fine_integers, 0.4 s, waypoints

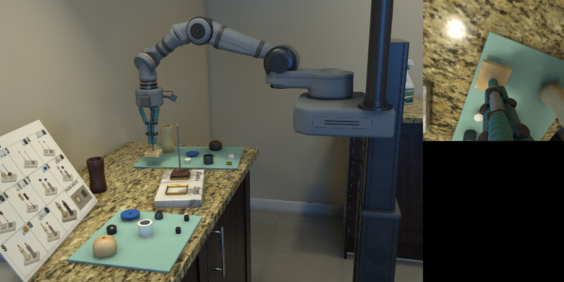R 700 -34 101, 1 0 -100, 95 -33 1, 5. Base. Camera 35 1336 512, 29 -92 -27, -96 -29 -4
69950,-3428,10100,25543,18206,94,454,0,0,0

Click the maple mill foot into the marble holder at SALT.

63045,9694,12445,24930,19107,-54,13,5,12,-1
